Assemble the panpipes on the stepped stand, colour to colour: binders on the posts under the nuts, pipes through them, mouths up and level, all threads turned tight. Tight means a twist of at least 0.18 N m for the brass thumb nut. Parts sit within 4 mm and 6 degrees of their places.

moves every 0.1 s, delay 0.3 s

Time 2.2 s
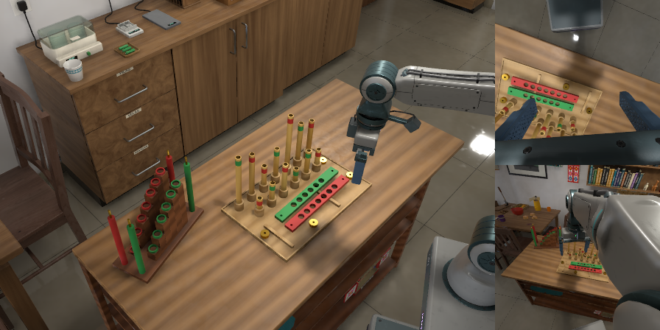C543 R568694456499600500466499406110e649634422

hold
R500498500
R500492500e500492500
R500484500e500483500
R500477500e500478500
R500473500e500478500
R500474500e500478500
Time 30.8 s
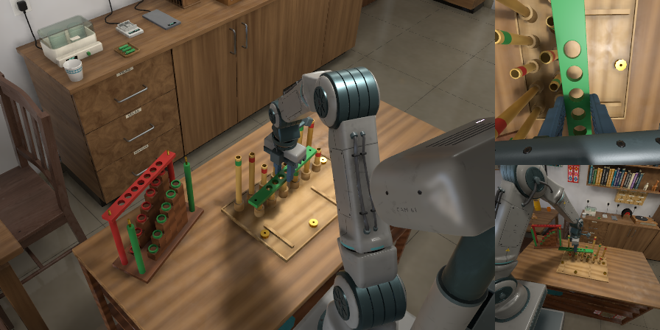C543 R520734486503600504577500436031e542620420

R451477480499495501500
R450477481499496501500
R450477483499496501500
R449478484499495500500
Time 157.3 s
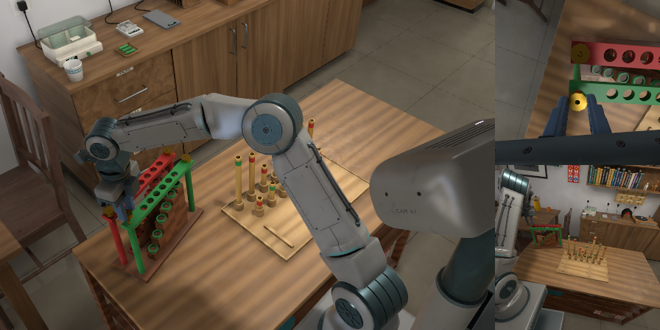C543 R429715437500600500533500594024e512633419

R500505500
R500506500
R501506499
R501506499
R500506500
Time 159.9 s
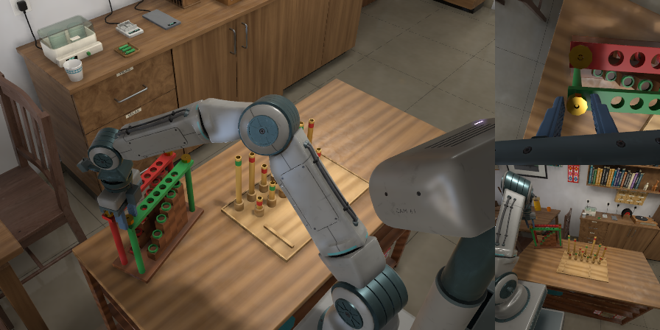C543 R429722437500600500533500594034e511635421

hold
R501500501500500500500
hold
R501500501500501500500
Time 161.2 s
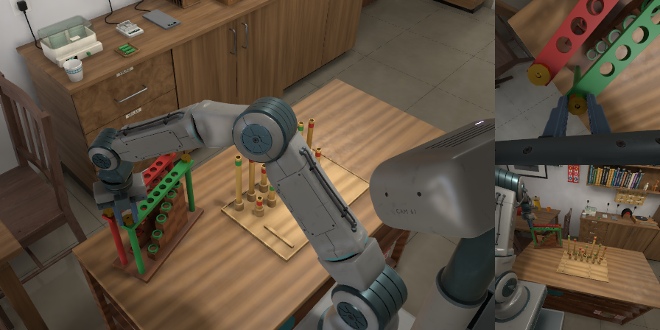C543 R429722437499600500600501509024e508632412

R501501500500560500500
R501501500500560500500
R501501500500560499500
R501501500500560500500
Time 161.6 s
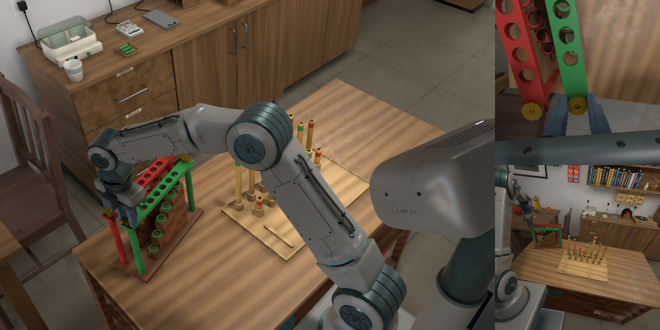C543 R429722437499600501563501422024e505631407

R501501500500560500500
R501502500500560500500
R501502501500560500500
R501502501499560499500
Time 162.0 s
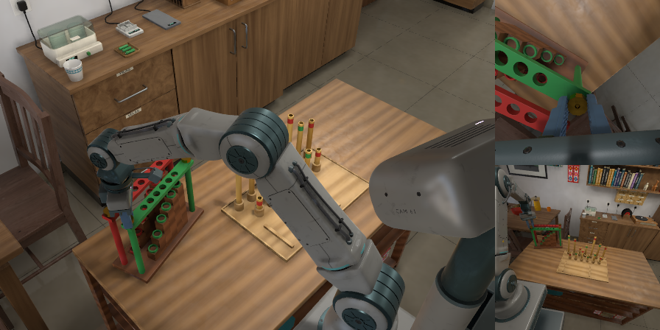C543 R429722437499600500491500400024e503631401

R501502501500560499500
R501502501500560500500
R501502501500560500500
R501502501500560499500
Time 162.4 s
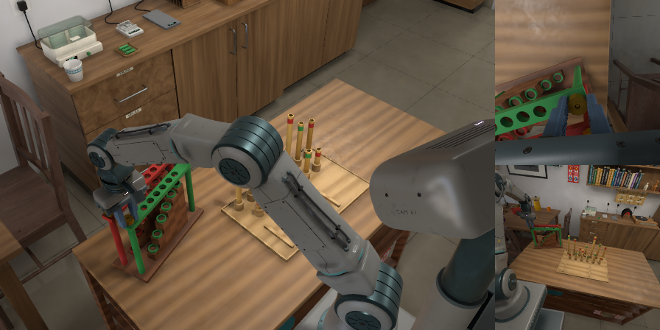C543 R429722437499600500412499452024e500631396

R501502501500560499500
R501502501500560499500e490505484
R501502501500560499500
R501502501500560499500
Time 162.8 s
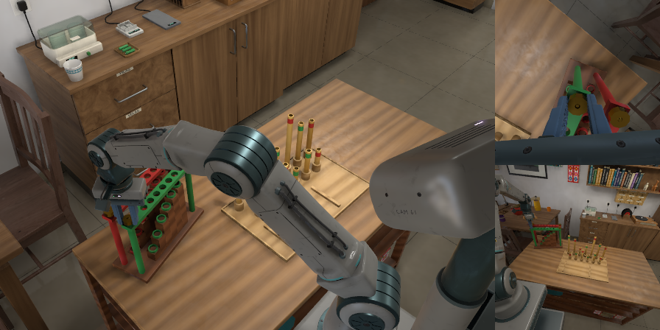C543 R429722437499600500403499526024e497632390

R502502501500560499500
R502502501500560499500
R502503501500560499500
R502503501500560499500
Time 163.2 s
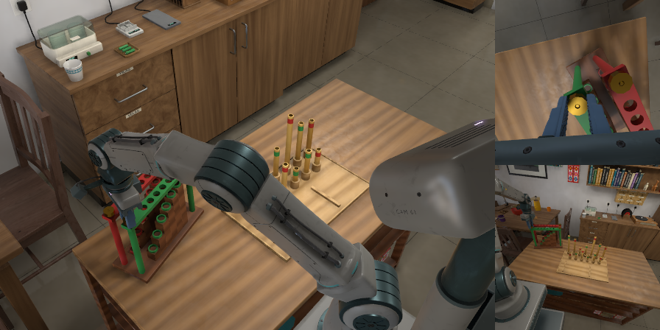C543 R429722437498600500458499591024e494634384

R502503501500559499500
R502503500500543499500
R502503500499520499500
hold
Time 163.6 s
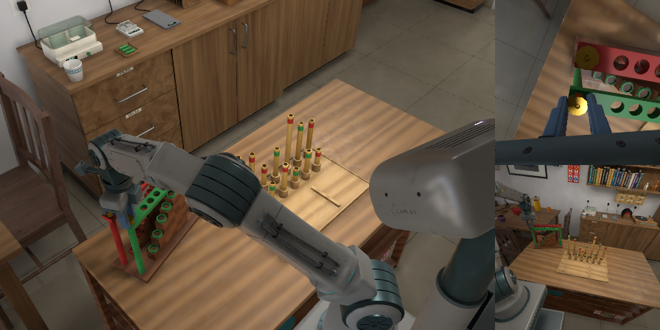C543 R429722437498600501550500587024e490637378

hold
R500500500500500500500
hold
hold
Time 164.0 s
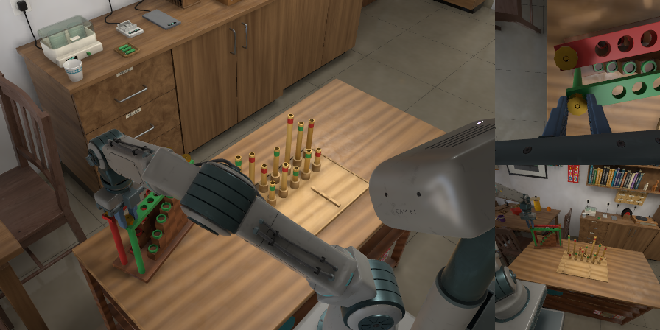C543 R429722437498600501558501582024e489637377

hold
R500500501500499500510
hold
hold
hold
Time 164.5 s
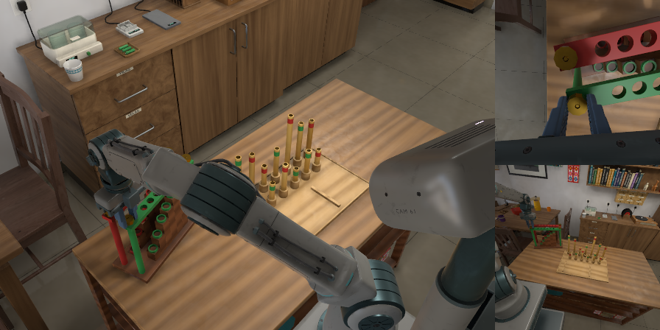C543 R429722437498600501558501581025e489637377

R501500499500496500500
R501501499500475499500
R502502500500452499500
R501502501499440500500
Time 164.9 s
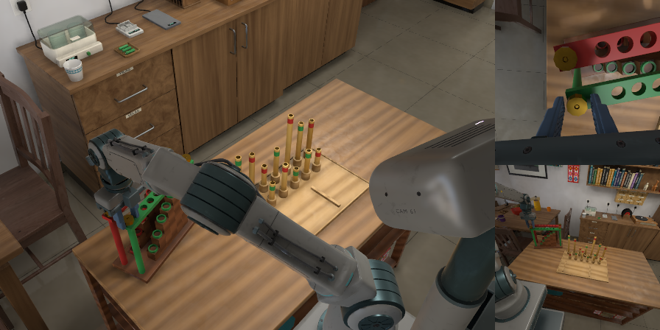C543 R429722437498600501556500583034e489637377

R501500500499439500500
R500499500500439500500
R500500500500438500500
R500500500499438501500
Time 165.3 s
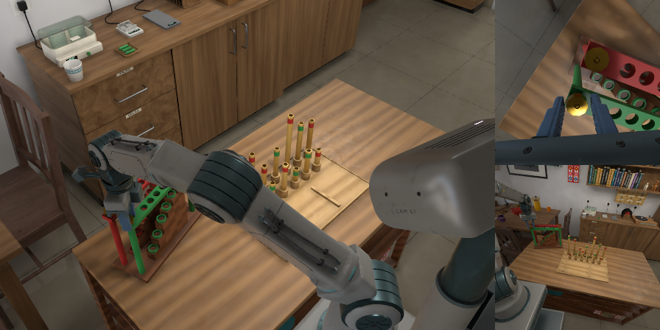C543 R429723437500600500471500596034e493635383

R500500500499439501500
R500499500500439500500
R500499500500438500500
R500500500500438500500
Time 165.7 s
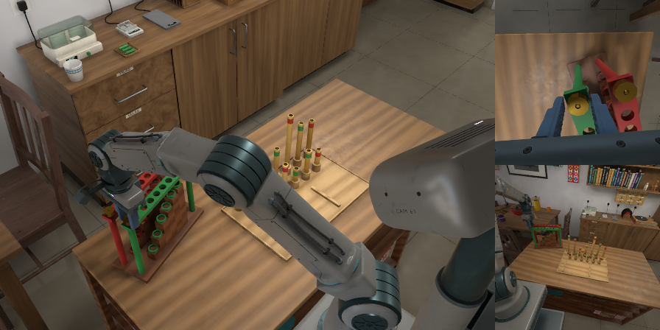C543 R429723437499600500407499537034e496632389

R500500500500439500500
R500500500499439500500
R500500500499439500500
R500500501500438500500
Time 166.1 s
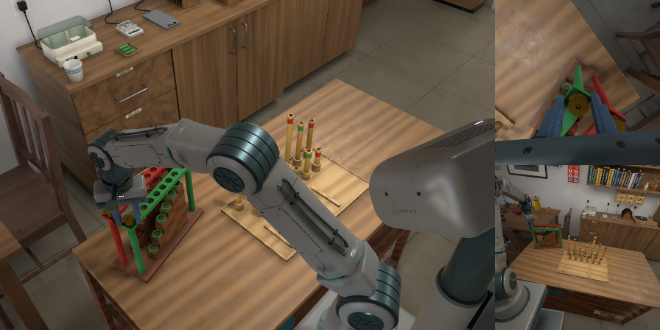C543 R429723437500600500408500460034e499631395

R500499500500438501500
R500499500500439500500
R500500500500439500500
R500500500500439500500
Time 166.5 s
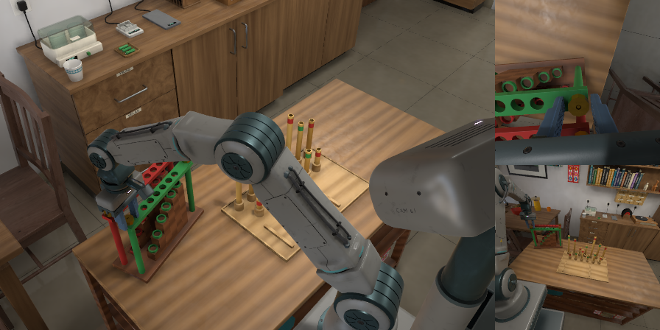C543 R429723437500600500475500403034e502631401

R500500500500439500500e505501511
R501500500500438500500
R500500500500438500500
R500500500500439500500
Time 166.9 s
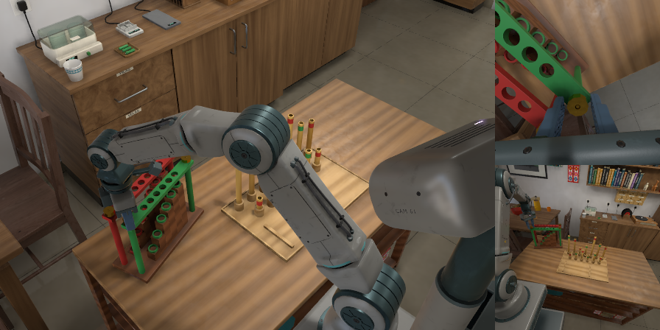C543 R429722437500600500559501419034e505631406

R500500501500439500500
R500500500500438500500
R500500500500438500500
R500499500500439500500
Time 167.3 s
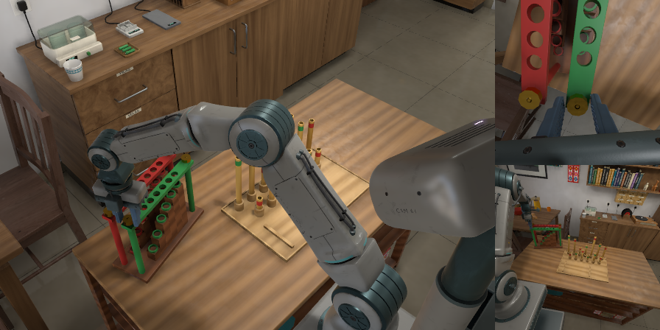C543 R429723437499600501600501496034e507632412

R500500500500443500500
R500500500499464500500
R501500500499486500500
hold
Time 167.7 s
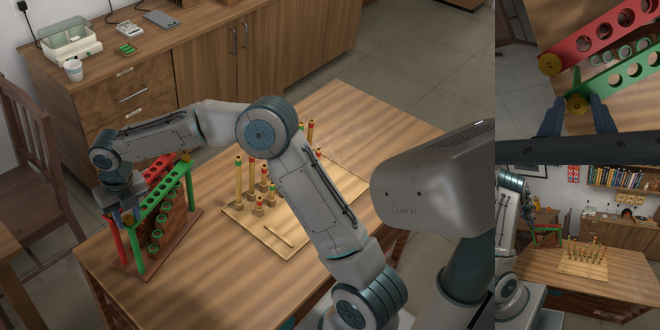C543 R429723437499600500561500579034e510634419

hold
R500500500500501500466
hold
hold
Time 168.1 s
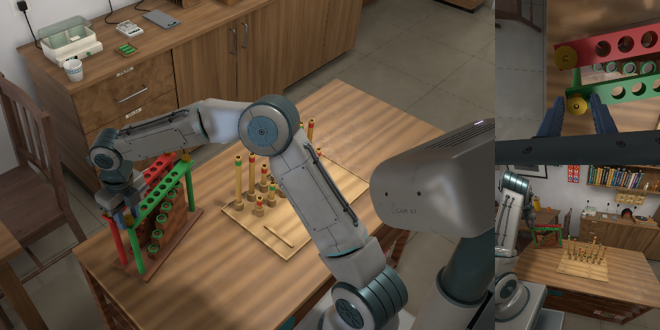C543 R429723437499600500557501582034e511635420

hold
R500500501500504500500
R500500501500525500500
R500500501500547500500
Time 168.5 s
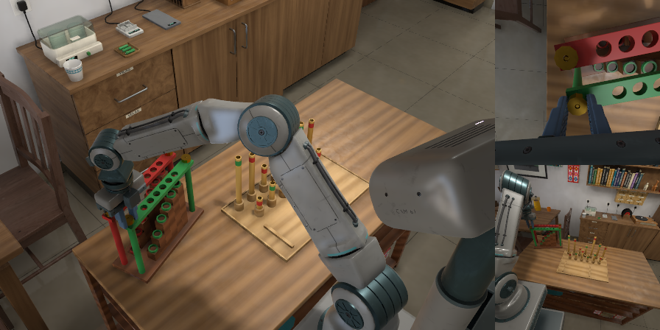C543 R429723437499600500558501582024e510635420

R500500501500559500500
R500500501500562500500
R500500501500562499500
R501500501500561499500
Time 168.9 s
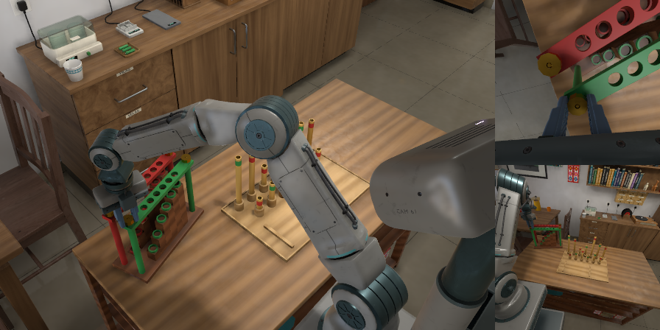C543 R429723437499600500592501538024e509633416

R501501500500561499500
R501501500500562499500
R501501500500562499500
R501501501500561499500
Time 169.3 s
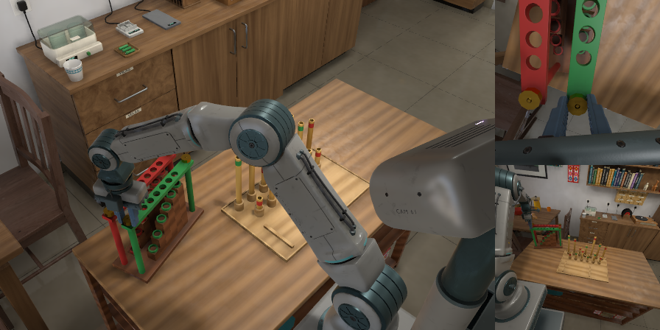C543 R429723437499600500588501452024e506631409

R501501501500561499500
R501501501500562499500
R501501500500562499500
R501501500500561499500
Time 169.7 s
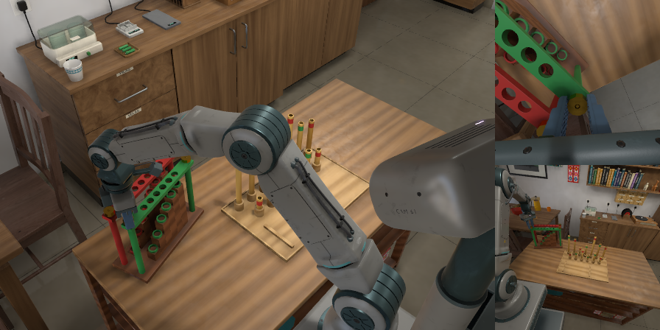C543 R429722437499600500506500400024e504631403

R501501500500561499500
R501501500499562499500
R501501500499562499500e490503484
R501501500500561499500
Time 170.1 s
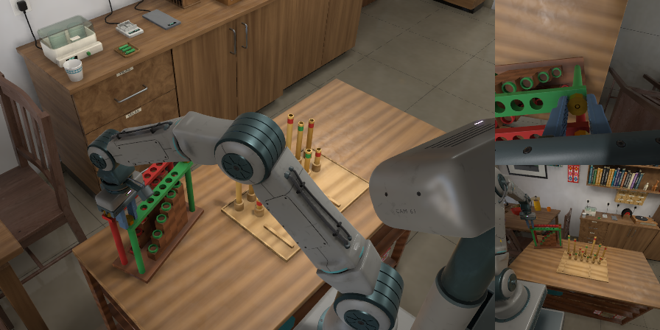C543 R429722437499600500434500425024e501631398

R501502500500561499500
R501502500500561499500
R501502501500562499500
R501502500500562499500
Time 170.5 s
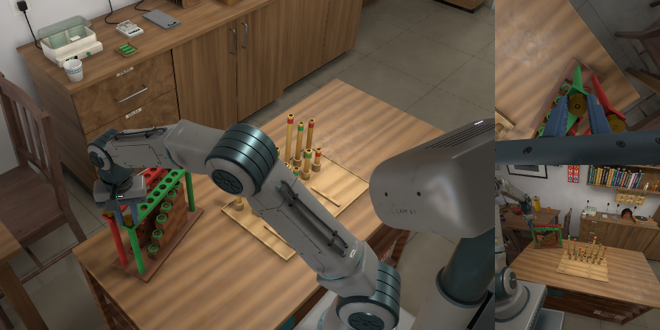C543 R429722437499600500400499505024e497632391

R501502500500561499500
R501502500500561499500
R501502500500562499500
R501502500500562499500
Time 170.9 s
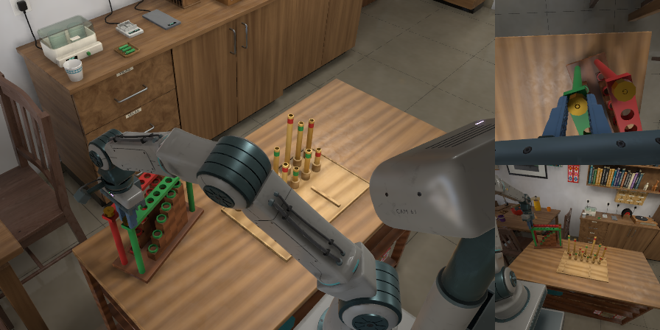C543 R429722437498600500451499587024e494633385

R501502501500561499500
R501502501499557499500
R501502501499537499500
hold
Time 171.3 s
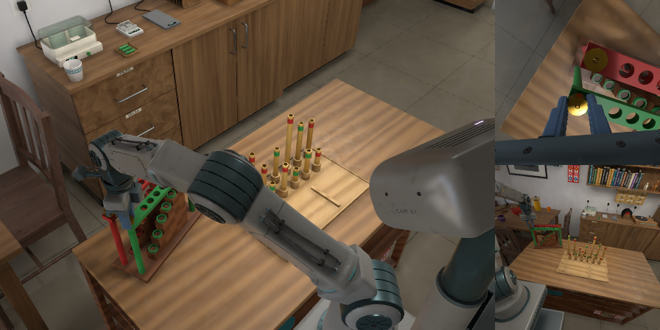C543 R429722437498600501537500593024e491636379

R501502500500502499500
hold
hold
R500500500500500500500
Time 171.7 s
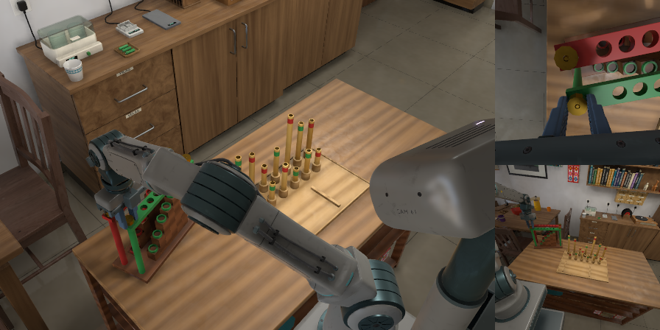C543 R429722437498600500557501582024e489637377

hold
hold
hold
R500500500500499500510
hold
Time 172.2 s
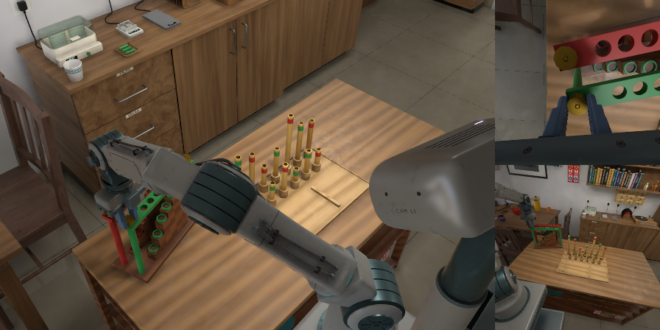C543 R429722437498600500558501582024e489637377

hold
hold
R500500500500498500500
R501501500500479499500
R501501501500456499500
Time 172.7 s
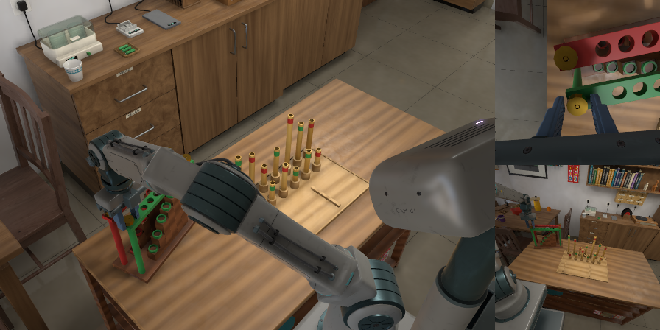C543 R429722437498600501557501582034e489637377

R501501501499442500500
R501500501499439500500
R500500500500439501500
R500500500500439501500
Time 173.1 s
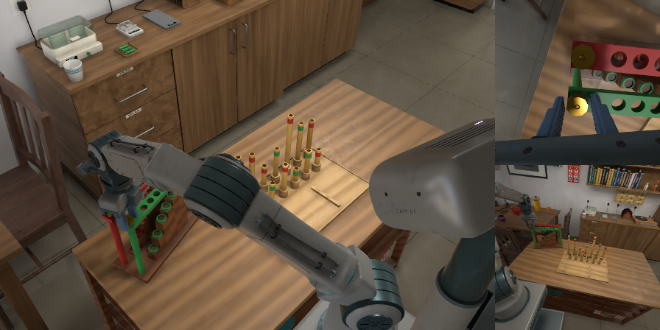C543 R429723437499600500508500600034e491636381

R500499500500438500500
R500499500500438500500
R500500500499439500500
R501500500499439500500
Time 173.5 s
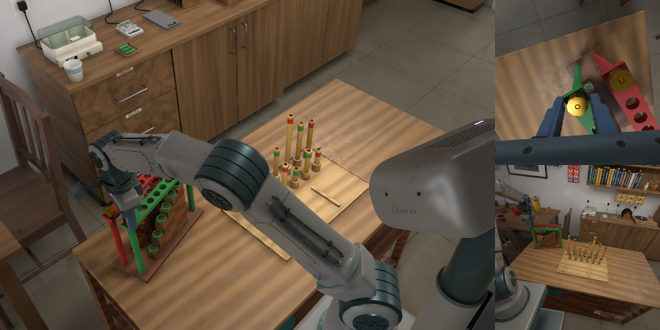C543 R429723437499600500427499568034e495633387

R500500500500438500500
R500500500500438500500
R500500500500439500500
R500500500499439500500
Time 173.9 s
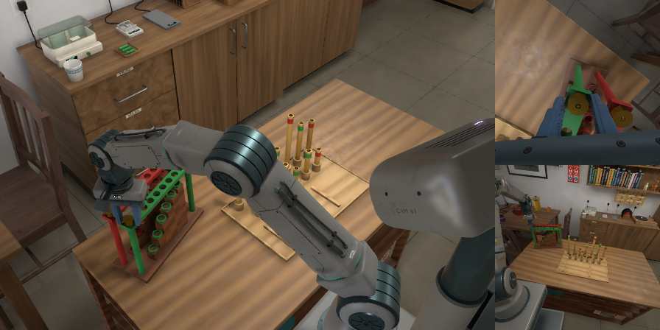C543 R429723437500600500401500485034e498631394

R500499500499439500500
R500499500500439501500
R500500500500438501500
R500500500500438500500
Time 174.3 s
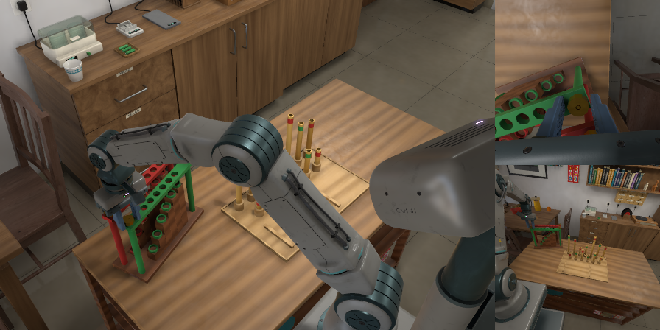C543 R429723437500600500459500409034e501631400

R500500501500439500500
R500500500500439500500
R501500500500439500500e505501511
R500500500500438500500
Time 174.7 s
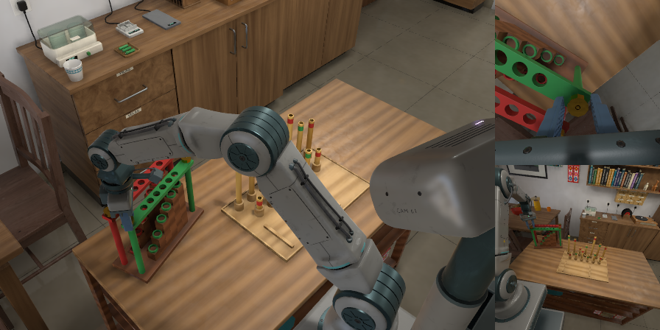C543 R429723437499600500546500411034e504631405

R500500500500438500500
R500500501500439500500
R500500501500439500500
R500499500500439500500
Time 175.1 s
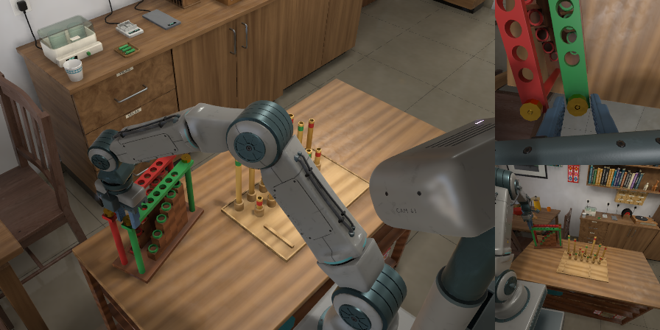C543 R429723437500600500595501470034e507632411

R500499500500439500500
R500500500500440500500
R500500500500458500500
R500500500500482500500
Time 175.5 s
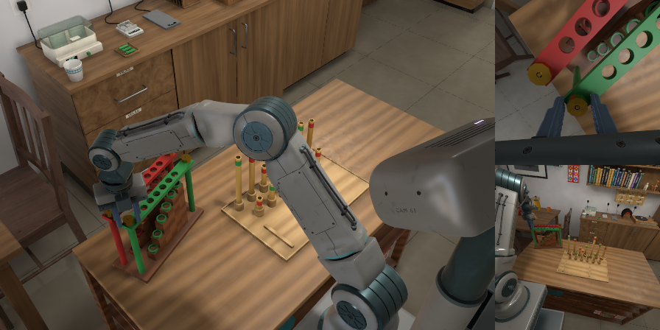C543 R429723437500600501576500564034e509634417

hold
hold
R500500500499501500466
hold
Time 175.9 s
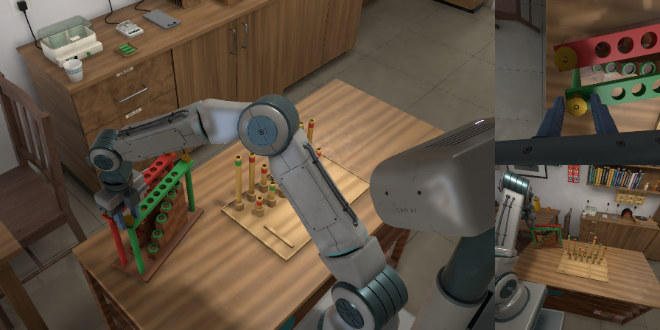C543 R429723437499600501556500583034e510635420

hold
hold
R501500501500502500500
R501500500500519500500
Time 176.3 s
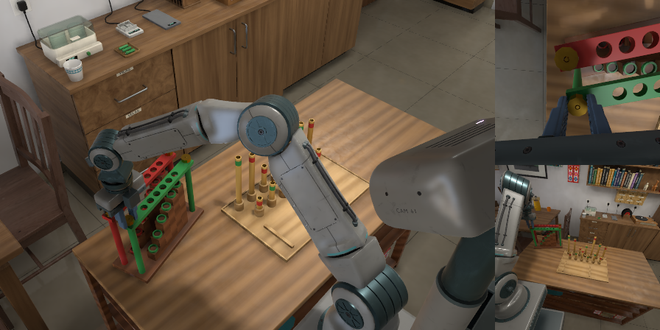C543 R429723437499600500557500582024e510635420

R501500500500542500500
R501500500500556500500
R501500500500559500500
R501501500500559500500
R501501500500559500500
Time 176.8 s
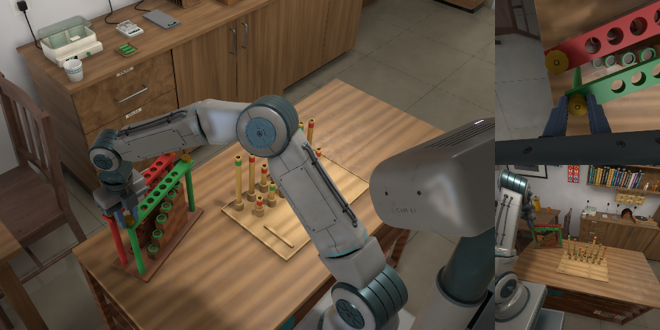C543 R429723437499600500584501554024e509633416

R500501500500559499500
R500501500500559499500
R500501500500559499500
R500501500500558499500
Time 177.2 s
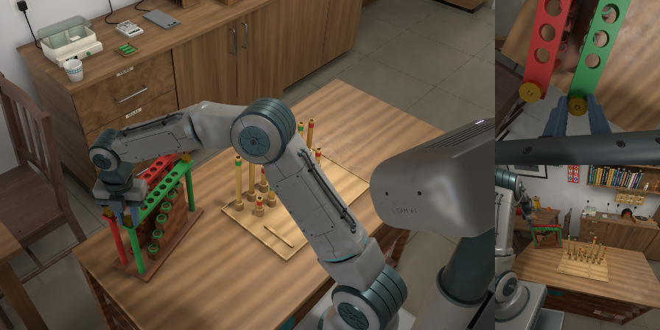C543 R429723437499600500596501471024e507632410

R500501500500558499500
R500501500500559499500
R500501501500559499500
R500501501500559499500
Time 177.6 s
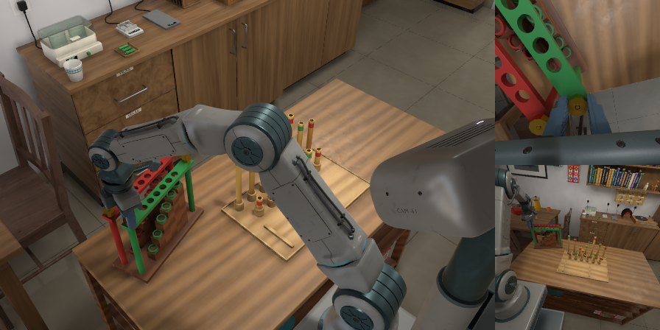C543 R429723437499600500541500409024e504631405

R500501501500559500500
R500501501500559500500
R500502501500559500500
R500502501500559499500
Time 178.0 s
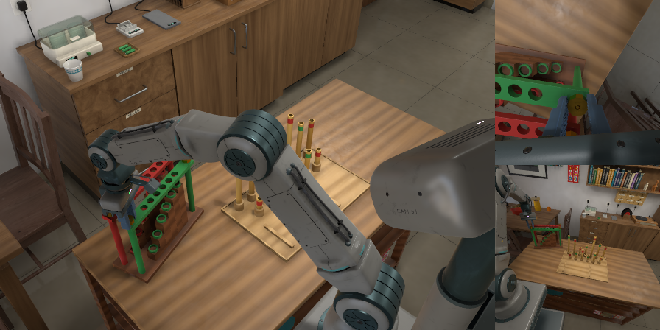C543 R429723437500600500457500410024e501631399

R500502501500559499500
R500502501500559499500
R501502501500559499500e491504484
R501502501500559499500
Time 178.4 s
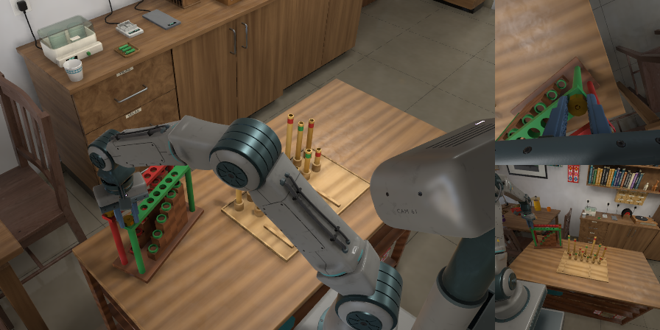C543 R429723437499600499404499473024e499631394

R501502501500559499500
R501502501500559499500
R502502501500559499500
R502502501500559498500
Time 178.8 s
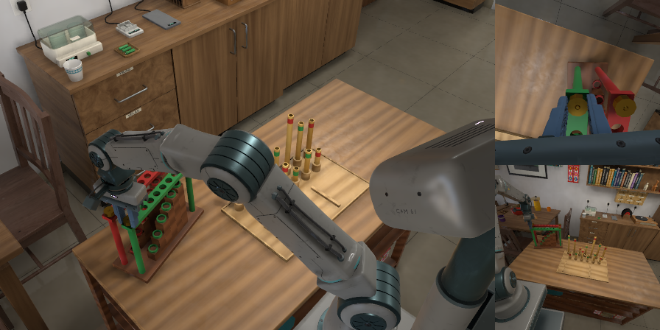C543 R429723437498600500423499564024e495633388

R502502501500559498500
R502502501500559499500
R502502501500549499500
R502502501500536499500
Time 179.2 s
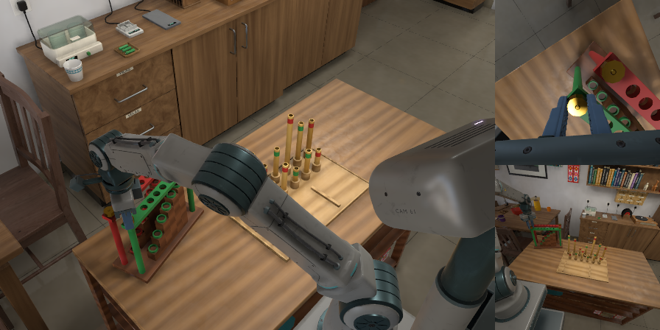C543 R429723437498600500499500600024e492635382

R502502501500521499500
hold
hold
R502502500500501499512
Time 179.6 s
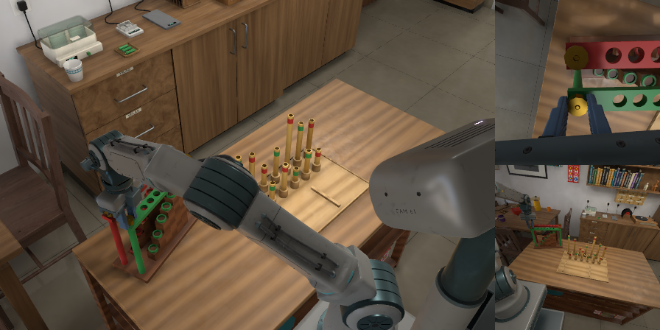C543 R429723437498600500549500587024e490637378

hold
R501502500
hold
R500500500
